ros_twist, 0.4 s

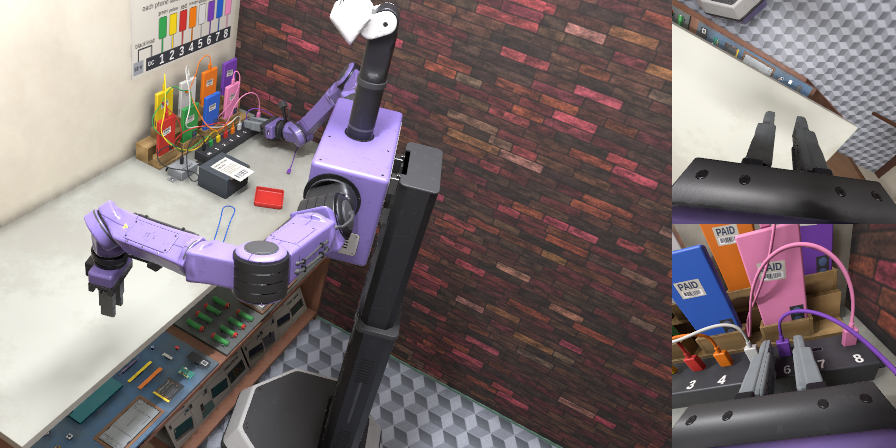R 463 -702 54, 92 -32 -21, -33 -95 -1, 25. L 451 420 200, 0 0 -100, 0 100 0, 24. Base. Camera 5 1332 1215, 3 -80 -59, -97 -17 18

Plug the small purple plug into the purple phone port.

right_twist: {linear: {x: -0.163, y: 0.102, z: 0.042}, angular: {x: 0.95, y: 0.42, z: -0.17}}
right_gripper: {position: 0.021}
left_twist: {linear: {x: 0.000, y: 0.000, z: 0.000}, angular: {x: 0.00, y: 0.00, z: 0.00}}
left_gripper: {position: 0.024}
cmd_vel: {linear: {x: 0.000, y: 0.000}, angular: {z: 0.000}}
